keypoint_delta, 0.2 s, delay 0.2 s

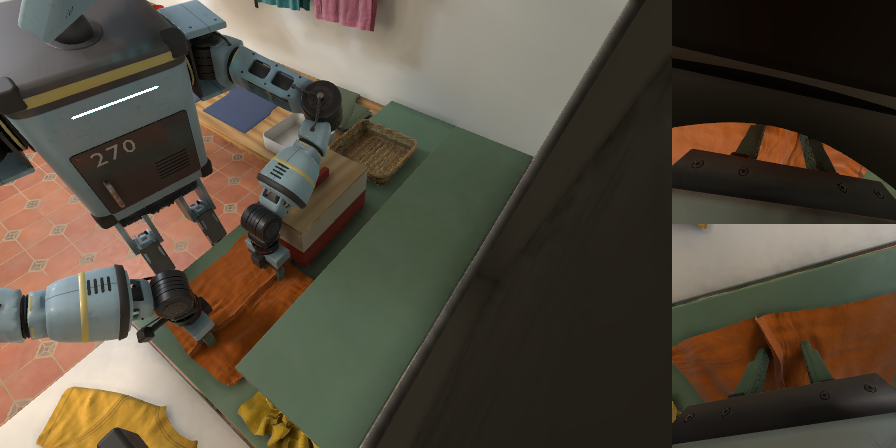R -311 804 308, 0 100 0, -79 0 61, 45. L -163 804 487, 0 100 -1, 80 0 -61, 46. Base. Camera 817, 1 78 63, 100 -1 0

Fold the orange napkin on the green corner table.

R500502499497500502504500497 L500502500496500503504500497 B500500500
